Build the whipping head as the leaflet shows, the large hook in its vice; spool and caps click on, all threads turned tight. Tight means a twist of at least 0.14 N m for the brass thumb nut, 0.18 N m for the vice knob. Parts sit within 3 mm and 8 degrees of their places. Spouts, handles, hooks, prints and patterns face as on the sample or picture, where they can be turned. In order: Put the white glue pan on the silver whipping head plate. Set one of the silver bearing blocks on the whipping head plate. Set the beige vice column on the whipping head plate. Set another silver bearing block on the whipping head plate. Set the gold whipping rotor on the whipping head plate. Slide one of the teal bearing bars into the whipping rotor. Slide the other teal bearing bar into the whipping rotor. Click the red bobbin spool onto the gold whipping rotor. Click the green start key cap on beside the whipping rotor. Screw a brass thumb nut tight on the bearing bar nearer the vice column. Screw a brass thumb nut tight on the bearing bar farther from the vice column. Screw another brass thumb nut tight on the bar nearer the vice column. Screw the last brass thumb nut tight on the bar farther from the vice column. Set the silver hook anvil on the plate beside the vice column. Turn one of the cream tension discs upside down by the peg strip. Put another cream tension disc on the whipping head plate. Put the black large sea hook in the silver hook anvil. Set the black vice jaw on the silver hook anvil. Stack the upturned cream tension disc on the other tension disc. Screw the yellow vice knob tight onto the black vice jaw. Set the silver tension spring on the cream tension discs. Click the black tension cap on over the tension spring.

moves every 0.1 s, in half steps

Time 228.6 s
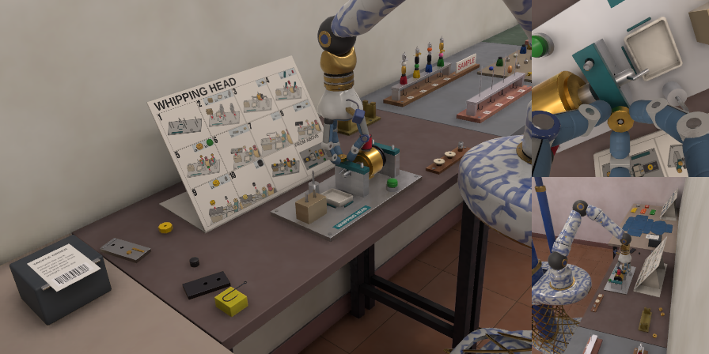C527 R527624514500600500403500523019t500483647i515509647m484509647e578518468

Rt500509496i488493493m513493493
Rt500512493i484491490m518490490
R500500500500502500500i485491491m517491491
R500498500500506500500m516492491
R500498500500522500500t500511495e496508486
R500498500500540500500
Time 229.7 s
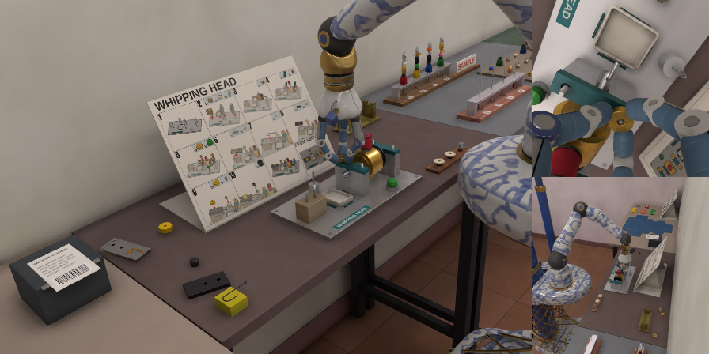C527 R527624514500600500435500576016t500484646i515505646m488510646e576523462

R500498500500560500500
R500500500500560500500i480498491m512485491
R502500501501556498500t500513493i478497489m514483489
R502498501501536498500t500515492i476497487m516482487e494514486
R502498501500516500500i475498487m516480486
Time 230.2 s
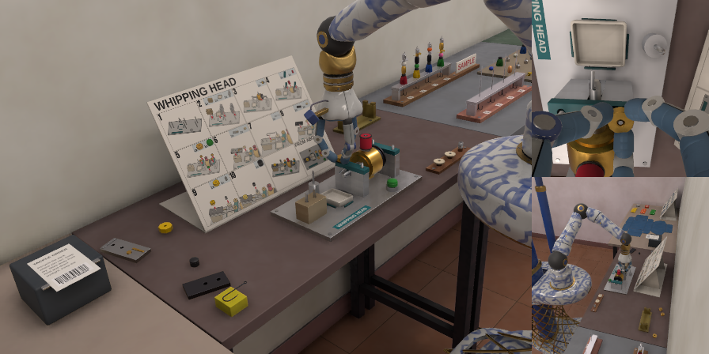C527 R526624514500600500472500596015t500485646i515504646m488511646e574527458

hold
Ri475499487m516479486
R502498501500498500500t500511494i482495490m515488490
R502498501500496500500t500504498i493500497m504494497
R502498501500494500500t500499500i500501500m499500500
R502498501500490500500t500499500i501501500
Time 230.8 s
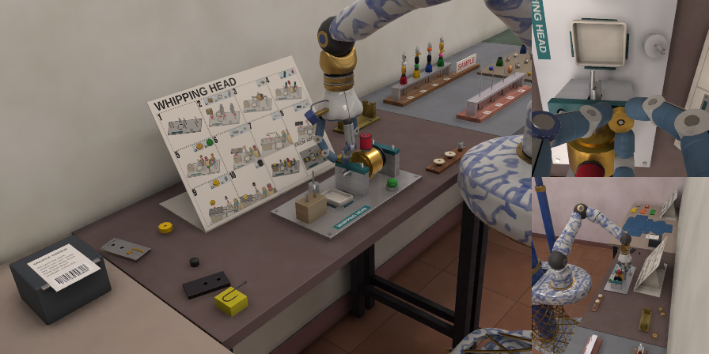C527 R527624514500600500470500596018t500484646i516504646m487512646e574527458

R501500502500482500500t500498500i501501500m498500500
R501500502500454500500t500498500i501501500m498500500
R500498500500426500500t500495500i503504500m495502500e508480521
R500498500499410502500t500494500i503506500m495501500
R500498500500406500500t500498500i501504500m497499500e511476528
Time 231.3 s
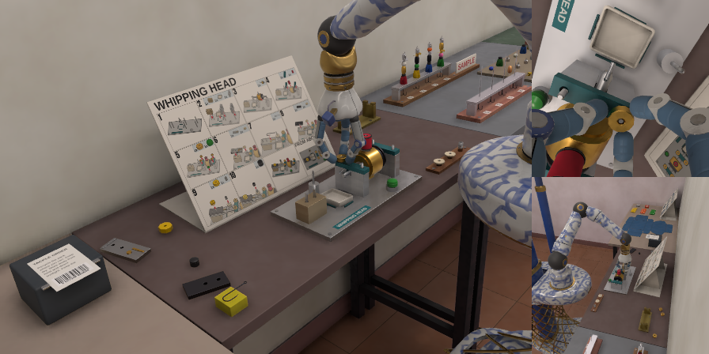C527 R527624514500600500430500571027t500478646i520508646m483513646e576523462

R501498502500406500500
R500498500500414500500i497500500m501497500
R500500500500448500500t500504500i496499500m503497500e506490514
R500500500500484500500i496499500m504497500
Rt500504500i496498500m504498500
